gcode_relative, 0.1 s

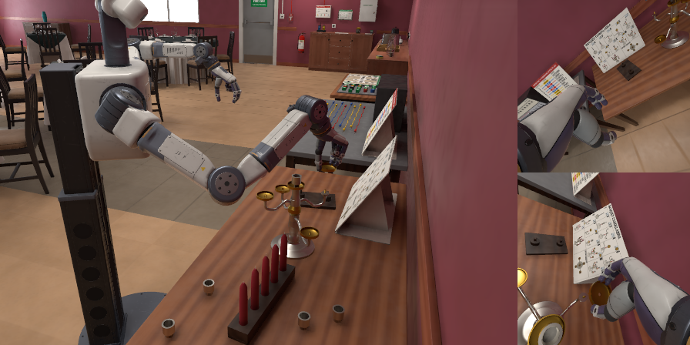R 673 -207 297, 0 0 -100, 91 42 0, 47, tips 15 11 124, 24 71 125, 6 73 126, -10 43 56, -22 42 51. L 430 400 373, 0 0 -100, -91 42 0, 55, tips 15 -12 125, 24 -82 125, 6 -82 126, -10 -40 66, -21 -39 59. Base. Camera 223 -1291 769, 19 90 -40, 98 -20 2

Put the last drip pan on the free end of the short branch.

T1 G91 G1 X0.2 Y-0.1 Z-1.5 A0.0 B0.0 C0.0 S31.7
